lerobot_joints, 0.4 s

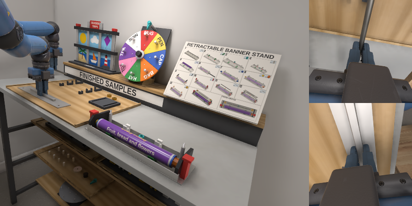R joints -47 42 45 0 -87 136, 477 213 946, 0 0 -100, -100 -2 0, 13. L joints 20 45 52 0 -97 -110, 648 422 1020, 0 0 -100, -100 0 0, 9. Torso joints 805. Base. Camera 47 -665 1258, 82 47 -32, 54 -83 15
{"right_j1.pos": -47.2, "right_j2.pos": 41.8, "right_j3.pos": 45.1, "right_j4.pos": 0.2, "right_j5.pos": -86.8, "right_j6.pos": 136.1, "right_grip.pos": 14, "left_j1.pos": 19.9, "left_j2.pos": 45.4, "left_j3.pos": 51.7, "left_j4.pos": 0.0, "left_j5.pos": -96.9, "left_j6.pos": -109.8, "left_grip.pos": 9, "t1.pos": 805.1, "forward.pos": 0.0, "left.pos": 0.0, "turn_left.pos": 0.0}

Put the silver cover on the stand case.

{"right_j1.pos": -47.2, "right_j2.pos": 40.6, "right_j3.pos": 52.6, "right_j4.pos": 0.1, "right_j5.pos": -93.1, "right_j6.pos": 136.2, "right_grip.pos": 0, "left_j1.pos": 19.9, "left_j2.pos": 45.1, "left_j3.pos": 52.3, "left_j4.pos": -0.1, "left_j5.pos": -97.2, "left_j6.pos": -109.8, "left_grip.pos": 0, "t1.pos": 805.1, "forward.pos": -0.1, "left.pos": -0.1, "turn_left.pos": 0.0}
